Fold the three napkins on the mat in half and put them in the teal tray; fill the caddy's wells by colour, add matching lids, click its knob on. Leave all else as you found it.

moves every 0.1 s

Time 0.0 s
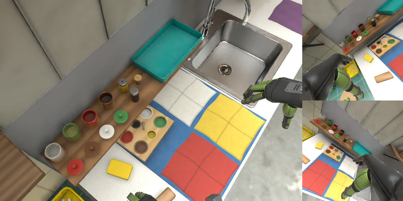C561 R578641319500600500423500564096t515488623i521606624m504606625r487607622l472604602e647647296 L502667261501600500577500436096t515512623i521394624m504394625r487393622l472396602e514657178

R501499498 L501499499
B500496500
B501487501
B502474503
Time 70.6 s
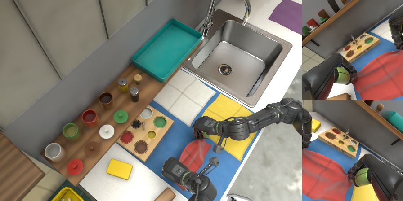C561 R552740340489599496423494563000t515535625i522549625m504548626r487547622l472549610e645714356 L525739305497599516577513437000t514460624i519448626m504449625r487453621l472451609e519674211

R501470500504499505500 L501471498502499503500
R502470500504499505500 L501470499503499503500e502484497
R502470500504499505500 L501471499503499503500
R502472499504499505500 L501472498502499503500
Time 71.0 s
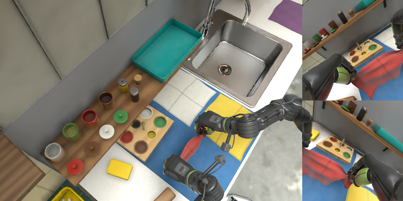C561 R552727340481598502423484562000t515535625i522549625m504548626r487547622l472549610e645710357 L525727305492598520577519439000t514460624i519448626m504449625r487453621l472451609e520667210

R501475499504499504500 L501474498502499504500
R501477500503499504500 L500477499502499503500
R501480500503499504500 L500481499502499502500
R501486500 L501486499502500502500
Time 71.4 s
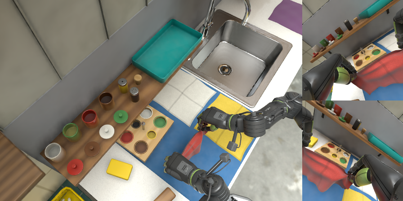C561 R552718341475597506423476560000t515535625i522549625m504548626r487547622l472549610e644707358 L524717304487597523577524441000t514460624i519448626m504449625r487453621l472451609e520663208

R501492499501500501500 L502491499
R501496499501500501500 L501495499
hold
hold
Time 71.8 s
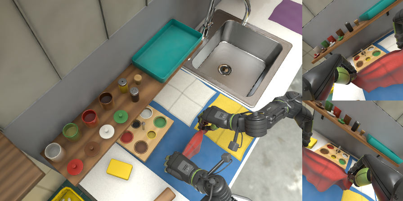C561 R552716341474596507423475559000t515535625i522549625m504548626r487547622l472549610e644706359 L524716304487596523577525441000t514460624i519448626m504449625r487453621l472451609e521663208

R501499499
hold
hold
hold
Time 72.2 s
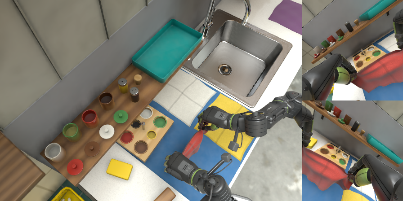C561 R552716341474596507423475559000t515535625i522549625m504548626r487547622l472549610e644706359 L524716304487596523577525441000t514460624i519448626m504449625r487453621l472451609e521663208

hold
hold
hold
hold
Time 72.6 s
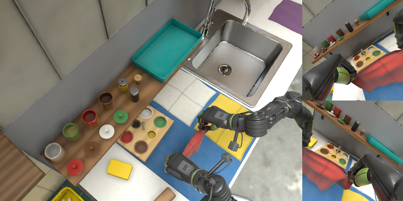C561 R552716341474596507423475559000t515535625i522549625m504548626r487547622l472549610e644706359 L524716304487596523577525441000t514460624i519448626m504449625r487453621l472451609e521663208

hold
hold
hold
hold
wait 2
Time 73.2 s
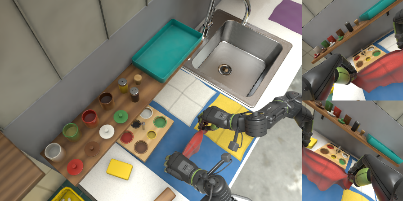C561 R552716341474596507423475559000t515535625i522549625m504548626r487547622l472549610e644706359 L524716304487596523577525441000t514460624i519448626m504449625r487453621l472451609e521663208

B501495500
B502485500
B503475501
L504499505 B505466501
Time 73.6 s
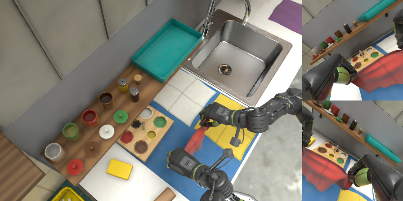C561 R555716346475596508423475559000t515535625i522549625m504548626r487547622l472549610e647706364 L528716310487596523577525441000t514460624i519448626m504449625r487453621l472451609e524663213

B506457500
B507451500
B507446501
B507443501
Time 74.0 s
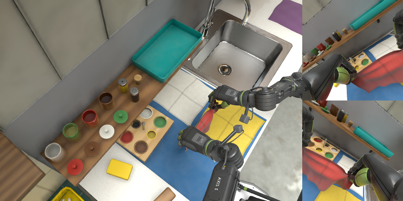C561 R567717367474596507423475559000t515535625i522549625m504548626r487547622l472549610e658707382 L539716331487596523577524441000t514460624i519448626m504449625r487453621l472451609e534663231

B508441501
B508441501
B508443501
B507447501
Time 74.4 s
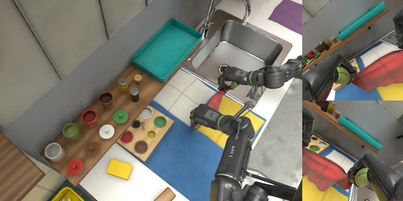C561 R580716389474596507423475559000t515535625i522549625m504548626r487547622l472549610e670706405 L552716353487596523577525441000t514460624i519448626m504449625r487453621l472451609e548663253

B506453500
B505461500
B505469501
B503479501
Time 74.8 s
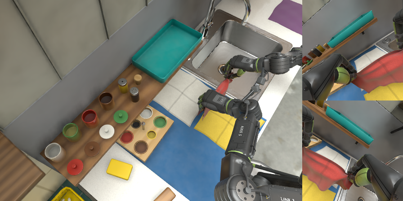C561 R588716402474596507423475559000t515535625i522549625m504548626r487547622l472549610e679706420 L560716366487596523577525441000t514460624i519448626m504449625r487453621l472451609e557663268

B502489500
hold
hold
hold
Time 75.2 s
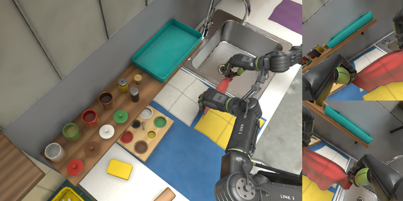C561 R588716404474596507423475559000t515535625i522549625m504548626r487547622l472549610e680706423 L561716367487596523577525441000t514460624i519448626m504449625r487453621l472451609e558663271

hold
hold
hold
hold
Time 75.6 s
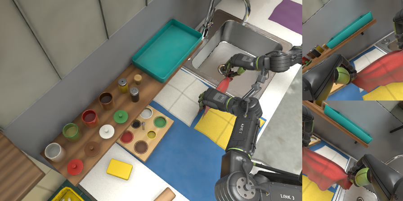C561 R589716404474596507423475559000t515535625i522549625m504548626r487547622l472549610e680706423 L561716368487596523577525441000t514460624i519448626m504449625r487453621l472451609e558663271

hold
hold
hold
hold
R500495499501500501500 L500495499501500501500
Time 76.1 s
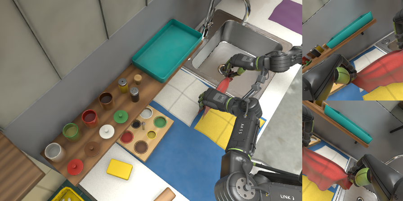C561 R589716404474596507423475559000t515535625i522549625m504548626r487547622l472549610e680706423 L561716368487596523577525441000t514460624i519448626m504449625r487453621l472451609e558663271

R499489499502500502500 L499489498502500502500
R497481498503500503500 L497481497503500503500
R495475497503500505500 L494475497503500505500
R494469497504500506500 L493469496504500506500
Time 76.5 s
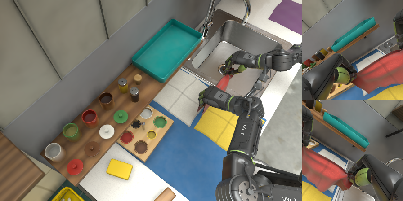C561 R587709404470595510424469558000t515535625i522549625m504548626r487547622l472549610e678704423 L559709368482595527576531442000t514460624i519448626m504449625r487453621l472451609e558661268

R493465498506500507500 L493465497505500507500e503488490
R492462498506500508500 L491463497506500508500e504486489
R491461498506500508500 L490460497506500508500
R491460499506500508500 L490460498506500508500
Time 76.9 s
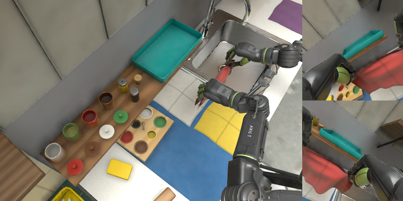C561 R582693404459589519429456555000t515535625i522549625m504548626r487547622l472549610e672698423 L554692367472590534571544445000t514460624i519448626m504449625r487453621l472451609e560655264

R491462501506500508500 L490462500506500508500
R491465502506500507500e493484500 L491466501506500507500
R491468503505500506500 L491468503505500506500
R491472505504500506500 L490471505504500506500e503493500
